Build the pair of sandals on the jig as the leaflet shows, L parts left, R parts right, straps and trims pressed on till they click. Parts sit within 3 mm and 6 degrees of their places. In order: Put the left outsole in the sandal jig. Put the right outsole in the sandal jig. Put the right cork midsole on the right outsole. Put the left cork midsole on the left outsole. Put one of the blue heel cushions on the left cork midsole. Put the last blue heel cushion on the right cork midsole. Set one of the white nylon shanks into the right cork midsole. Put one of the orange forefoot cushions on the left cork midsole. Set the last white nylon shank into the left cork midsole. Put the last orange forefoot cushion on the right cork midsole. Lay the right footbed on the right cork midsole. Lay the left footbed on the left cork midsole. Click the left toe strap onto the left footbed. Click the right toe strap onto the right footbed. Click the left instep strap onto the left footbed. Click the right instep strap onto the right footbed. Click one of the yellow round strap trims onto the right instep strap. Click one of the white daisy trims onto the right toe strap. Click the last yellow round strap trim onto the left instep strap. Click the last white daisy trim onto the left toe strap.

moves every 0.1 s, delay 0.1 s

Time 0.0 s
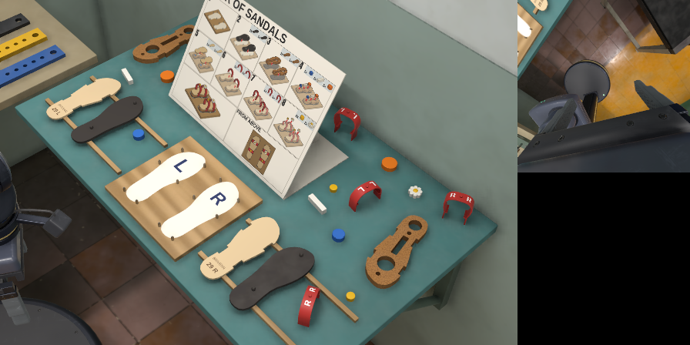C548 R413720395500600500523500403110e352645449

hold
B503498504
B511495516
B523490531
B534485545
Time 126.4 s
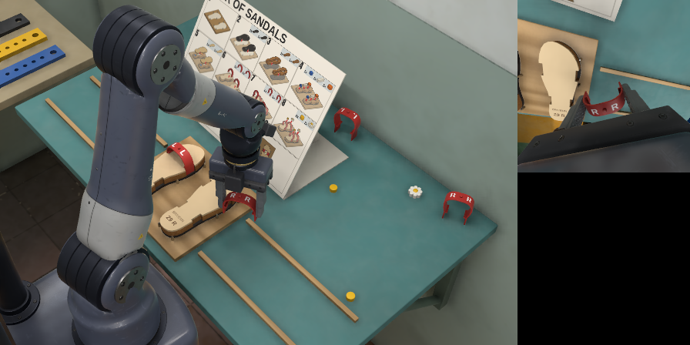C548 R485777478496600491588499453067e458652441

R469506545501535501500
R477510532501524501500
R489511515501511501500
R497507505501504500500
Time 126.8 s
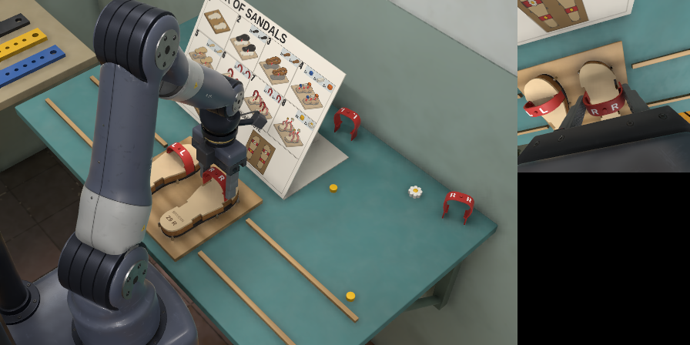C548 R476780491493600493567499426067e457654449

hold
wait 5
R500499499
hold
hold
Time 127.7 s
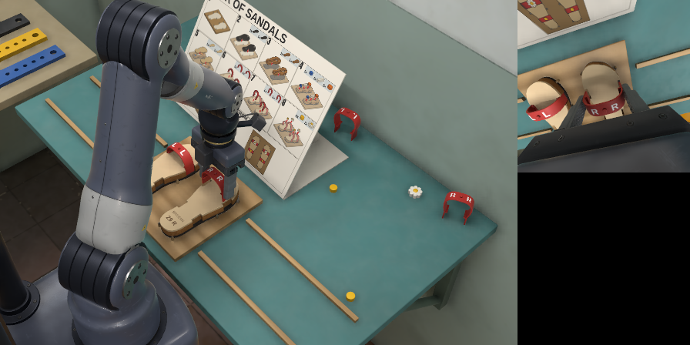C548 R476781492494600494565499424067e457655451

hold
R500501499500501501500
R500502499
R500503499
R500503499
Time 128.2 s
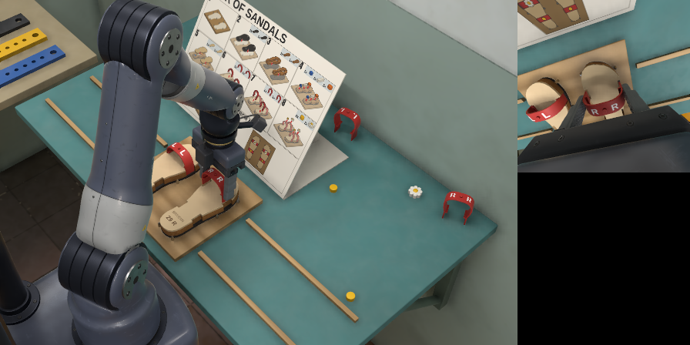C548 R476782492493600494565500424067e458656451

R500503499
R500503499
R500503499
R500503499
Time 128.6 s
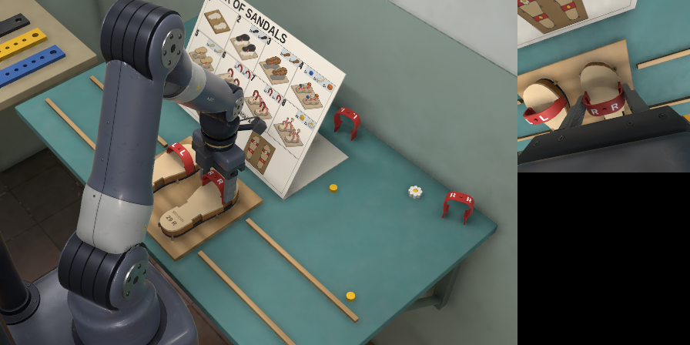C548 R476783492493600494565500424067e458656452

R500502499
hold
hold
R500500499500499500500
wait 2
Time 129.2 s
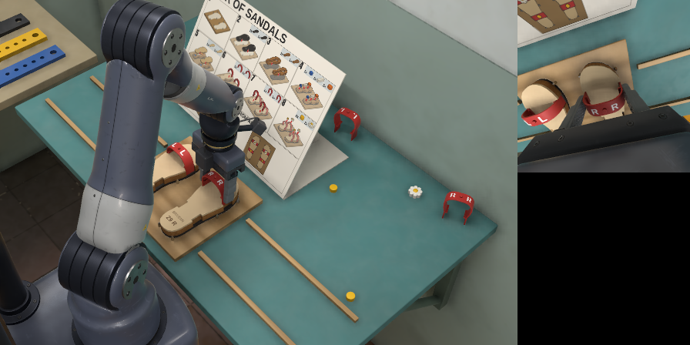C548 R476784492493600493565499424067e458656453

R500500500
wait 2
R501501499
hold
R501501499500500500500
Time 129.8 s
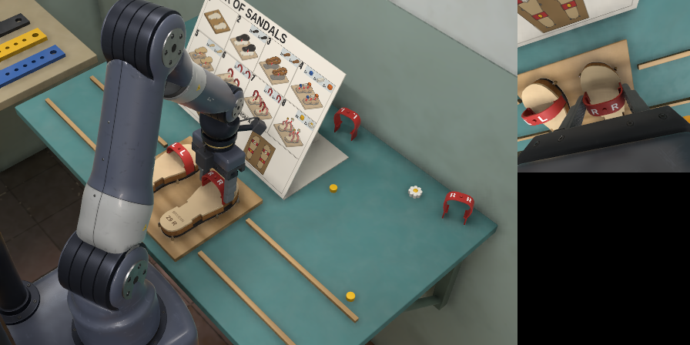C548 R476784492492599493566500425067e458656453

R500501499
R500501499
hold
hold
R500500499
hold
R500500499500500499500
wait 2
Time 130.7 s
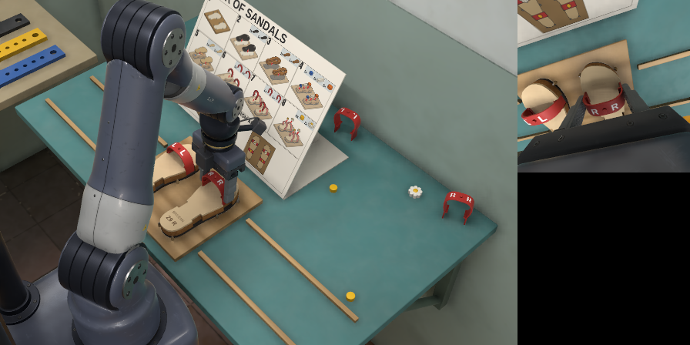C548 R476784492493600493566500424067e458656453

hold
hold
R501501499
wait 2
R500500500
hold
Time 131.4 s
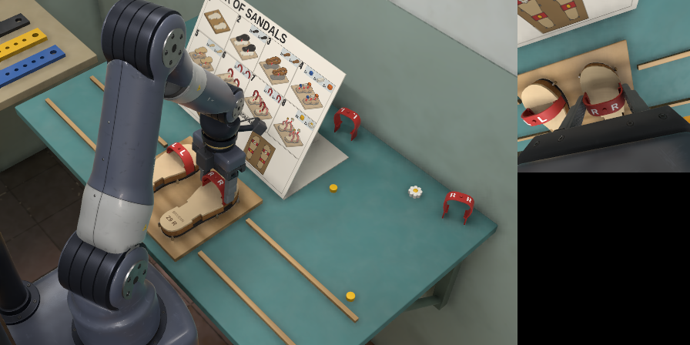C548 R476784492493600493566500424067e458656453

R500500499
hold
hold
R500500499
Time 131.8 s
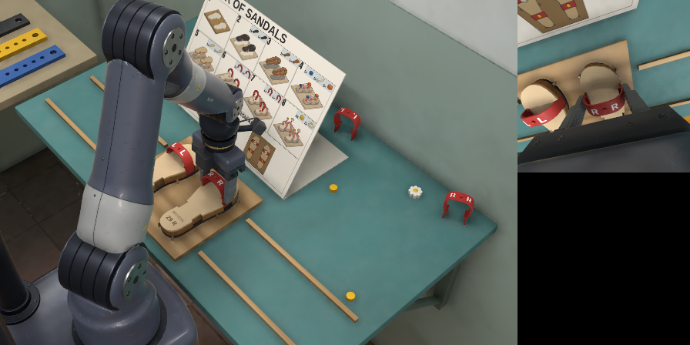C548 R476784492493600493566499425067e458657453

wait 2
R500503499
R500507499
R500508499
R500507499
